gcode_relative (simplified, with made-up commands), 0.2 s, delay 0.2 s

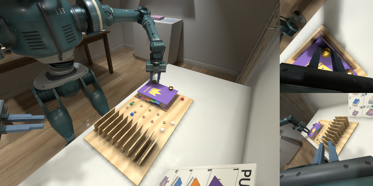R 415 -164 236, 26 87 -42, 80 -43 -41, 12. L 330 400 68, 0 -2 -100, 71 71 -1, 30. Base. Camera 777 -105 522, -59 50 -63, 66 75 -2

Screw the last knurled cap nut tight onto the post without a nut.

T2 G91 G1 X0.0 Y0.0 Z0.0 A0.0 B0.0 C0.0 S0.0
